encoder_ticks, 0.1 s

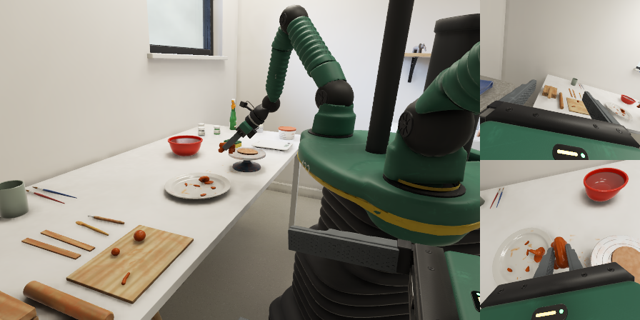R joints 69 37 -2 127 117 35 22, 330 -588 145, 62 -28 -73, -42 -91 0, 27. L joints 80 45 10 106 69 89 34, 406 458 323, 82 -56 -7, -56 -83 7, 110. Torso joints 658. Base. Camera 477 659 496, -15 -94 -31, -99 15 2
2834,2468,2020,3495,3374,2445,2302,27,2962,2562,2161,3249,2836,3064,2437,110,658,0,0,2048

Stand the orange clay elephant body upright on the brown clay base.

2890,2469,1998,3459,3304,2448,2370,25,2962,2562,2161,3249,2836,3064,2437,110,658,0,0,2048
